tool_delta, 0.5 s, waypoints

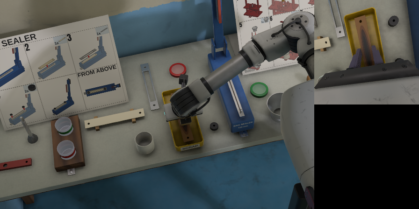R -64 1350 957, -9 89 44, 98 0 19, 31. Camera 1384, -8 80 59, 99 10 0

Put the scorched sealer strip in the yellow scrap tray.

R493500512501499500515
